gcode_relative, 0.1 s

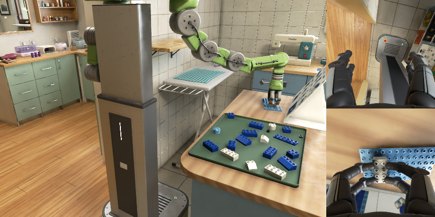R 527 -561 27, 1 0 -100, 96 28 1, 20, tips 18 -19 130, 18 18 130, -18 15 131, -18 -18 130. L 193 199 78, 0 0 -100, 18 -98 0, 126, tips 18 74 147, 18 -74 147, -18 -74 147, -18 74 147. Base. Camera -950 -738 549, 78 50 -38, 53 -85 -1

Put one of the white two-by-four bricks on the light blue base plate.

T1 G91 G1 X-0.3 Y0.3 Z2.4 A0.0 B0.0 C0.0 S4.8
T1 M100 (thumb) 0.0 1.2 -0.5
T1 M100 (middle) 0.0 -1.0 -0.3
T1 M100 (ring) 0.0 0.9 -0.8
